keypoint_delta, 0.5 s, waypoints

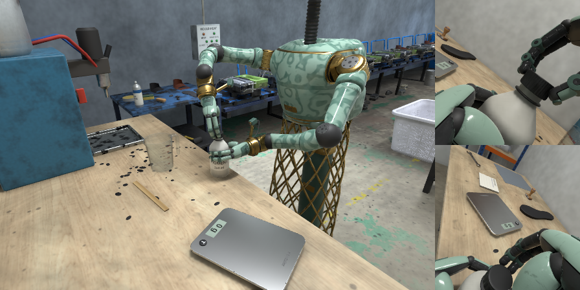R -11 319 766, 22 97 -3, -14 0 -99, 34, tips 13 15 105, 18 63 106, 3 62 105. L -26 388 772, -97 10 22, 22 1 97, 42, tips 18 -12 104, 20 -67 104, 4 -67 105. Camera 473, -2 43 90, 100 4 0

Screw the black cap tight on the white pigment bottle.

R524499497439506512465505503t499500500i499501500m500502500 L500507500497501486504502514t499462487i497527494m500515496
